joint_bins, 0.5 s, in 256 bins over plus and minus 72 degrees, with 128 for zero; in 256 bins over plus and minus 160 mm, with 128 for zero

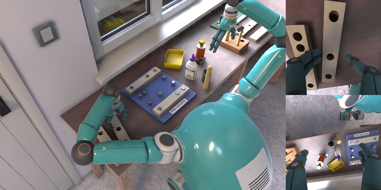R joints 57 145 14 95 -30 115 121, 305 -317 339, 0 0 -100, 0 100 0, 126, tips 0 -75 146, 12 74 147, -12 74 147. L joints 125 97 -73 126 -71 93 -38, 421 276 59, 0 0 -100, -11 -99 0, 63, tips 0 40 145, 12 -39 147, -12 -39 147. Torso joints 284. Base. Camera -267 571 1095, 55 -37 -75, -60 -80 -5

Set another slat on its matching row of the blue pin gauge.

128 128 128 128 128 128 128 255 128 128 128 128 128 128 128 128 128 127 130 128 128 127 128 121 128 128 128 128 128 128 128 128 128 128 128 128 128 128
